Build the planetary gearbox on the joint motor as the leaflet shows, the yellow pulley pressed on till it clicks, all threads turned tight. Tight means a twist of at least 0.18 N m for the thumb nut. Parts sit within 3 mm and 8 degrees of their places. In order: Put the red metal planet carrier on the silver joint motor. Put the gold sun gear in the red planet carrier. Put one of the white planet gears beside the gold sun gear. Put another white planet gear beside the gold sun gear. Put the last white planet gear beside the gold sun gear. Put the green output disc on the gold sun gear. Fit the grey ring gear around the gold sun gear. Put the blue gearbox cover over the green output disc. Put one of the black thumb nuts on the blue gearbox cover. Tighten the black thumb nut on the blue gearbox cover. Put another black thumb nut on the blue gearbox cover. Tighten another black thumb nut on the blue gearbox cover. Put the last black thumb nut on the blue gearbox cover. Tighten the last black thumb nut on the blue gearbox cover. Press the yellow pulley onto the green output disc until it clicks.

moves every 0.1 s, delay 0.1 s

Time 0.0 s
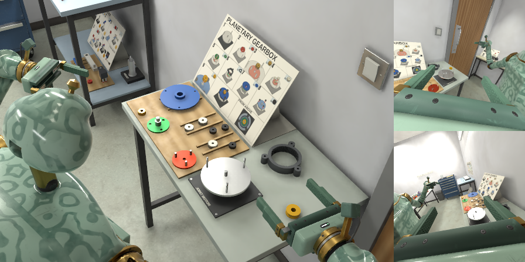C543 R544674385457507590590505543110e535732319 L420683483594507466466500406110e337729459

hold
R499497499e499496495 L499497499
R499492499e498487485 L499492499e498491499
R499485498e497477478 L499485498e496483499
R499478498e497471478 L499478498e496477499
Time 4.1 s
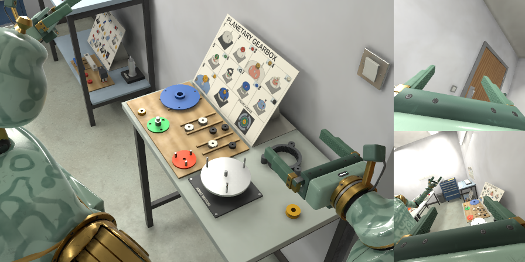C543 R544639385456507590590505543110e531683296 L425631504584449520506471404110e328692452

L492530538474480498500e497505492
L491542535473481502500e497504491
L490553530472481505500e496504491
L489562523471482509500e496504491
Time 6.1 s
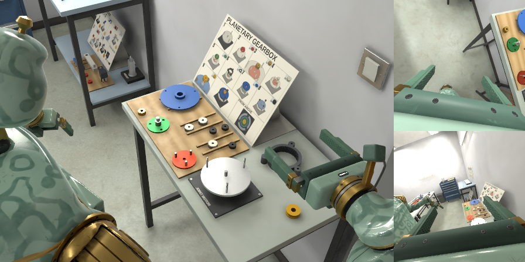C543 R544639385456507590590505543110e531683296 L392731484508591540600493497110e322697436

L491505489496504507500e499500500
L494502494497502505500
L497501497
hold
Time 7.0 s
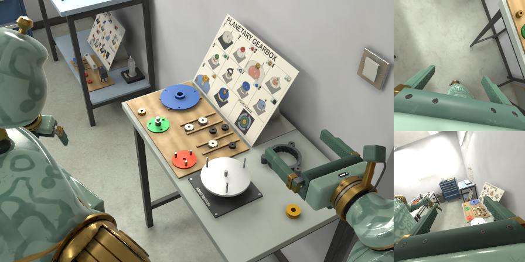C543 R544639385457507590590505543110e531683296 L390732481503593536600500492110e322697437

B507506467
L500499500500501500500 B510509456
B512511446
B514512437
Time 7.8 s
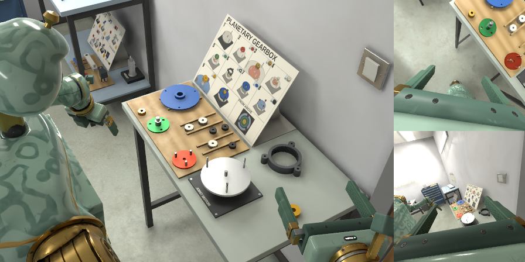C543 R547639356487507599599505513110e510683277 L431732496514593533592500461110e348696472

B518515420
B518515420
B517514423
B515513430
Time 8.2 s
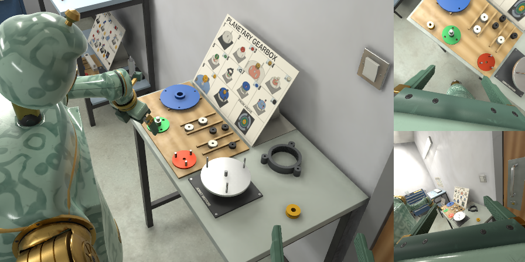C543 R544639335510507599599505489110e488683267 L463732499521593529580500441110e378696494

B514512437
B512511446
B510509454
B508507465
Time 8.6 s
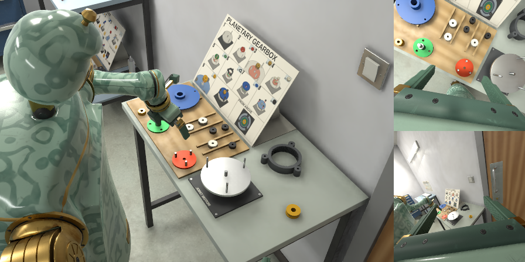C543 R538639321528507596596505472110e470683263 L486732496526593525569500427110e404696507

B505505477
B502502490
hold
hold
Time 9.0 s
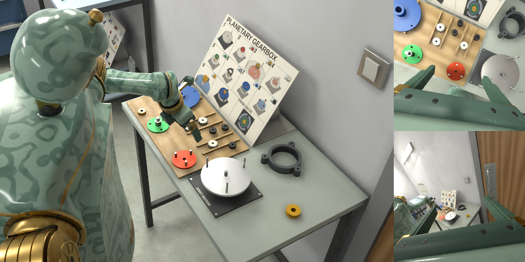C543 R535639316533507594594505467110e463683262 L494732494527593523565500424110e415696510

hold
hold
hold
hold
L499509500500501500482
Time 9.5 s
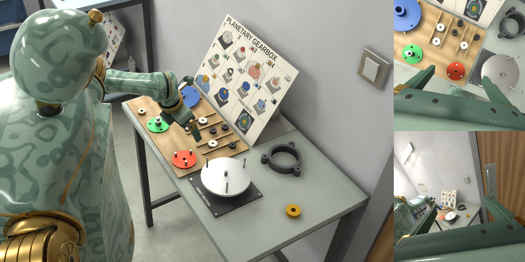C543 R535639316533507594594505467110e463683262 L494732494527593523565500424110e414696510

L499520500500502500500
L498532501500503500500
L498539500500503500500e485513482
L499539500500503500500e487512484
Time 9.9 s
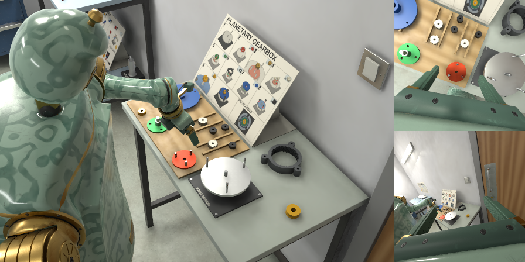C543 R535639316533507594594505467110e463683262 L494740494528593523563500422092e411699507

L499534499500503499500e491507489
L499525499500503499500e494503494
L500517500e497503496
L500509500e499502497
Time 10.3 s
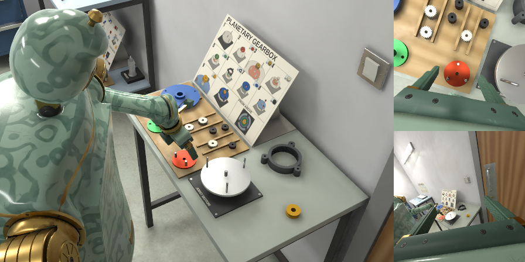C543 R535639316533507594594505467110e463683262 L493755494529593522559500419092e408703502

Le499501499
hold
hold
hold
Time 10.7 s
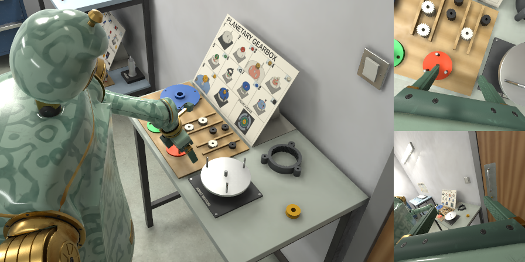C543 R535639316533507594594505467110e463683262 L493757494529593521559500419092e407703501

hold
L496491510
L491484520
L487488530499501501500e484477512
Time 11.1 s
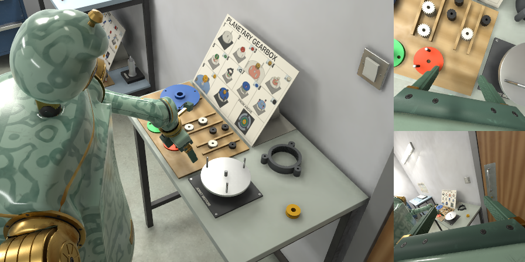C543 R535639316533507594594505467110e463683262 L493756495529593522559500419092e407702502

L486499533
L490508525
L495512514
L498508505
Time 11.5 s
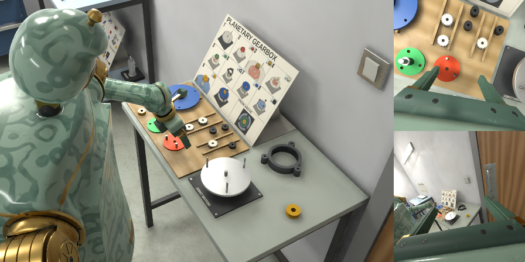C543 R535639316533507594594505467110e463683262 L488755507529594520558500419092e400694506

hold
L499500500
hold
hold
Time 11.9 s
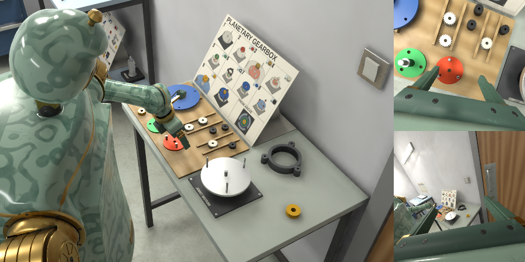C543 R535639316533507594594505467110e463683262 L487756508529594521558500419092e400694505

hold
L497493510
L493489518
L493497517
L496508510
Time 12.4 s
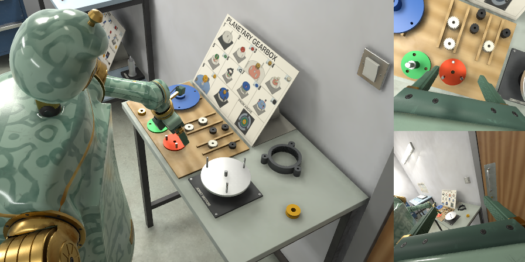C543 R535639316533507594594505467110e463683262 L486754512529594520558500419092e398691507

L499508504e499506495
L500503501e499505496
Le499502498
hold
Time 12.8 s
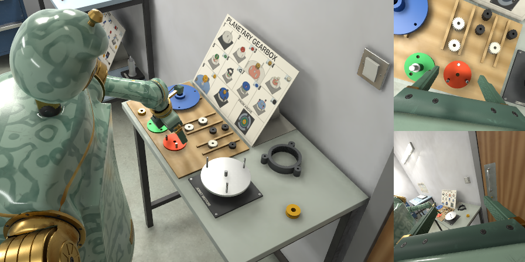C543 R535639316533507594594505467110e463683262 L485756515529594520558500419092e397692506

hold
hold
L500509500
L500517500501500499500
L500519501
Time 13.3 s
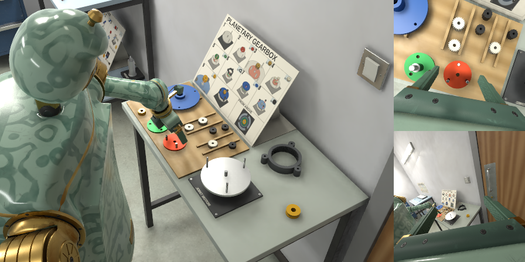C543 R535639316533507594594505467110e463683262 L485758515529594521558500419092e398693505

L500516500
L500512500
L500508500
hold
